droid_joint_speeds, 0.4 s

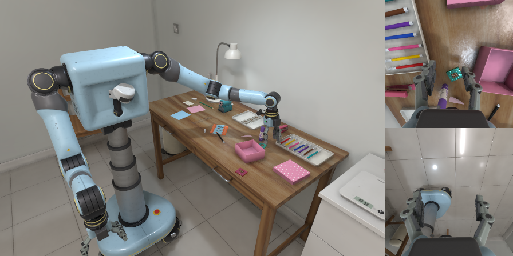R joints 30 0 86 0 -115 0, 508 -241 21, -5 0 -100, 0 -100 0, 104. L joints 24 55 63 51 -86 -32, 449 671 57, 13 4 -99, -18 -98 -7, 58. Torso joints 403. Camera 1073 -269 755, -71 49 -50, 57 82 -1

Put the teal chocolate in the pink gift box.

[0.00, 0.00, 0.00, 0.00, 0.00, 0.00, 0.00, -0.06, 0.04, 0.03, 0.08, -0.06, -0.67, 0.44, 0.000]
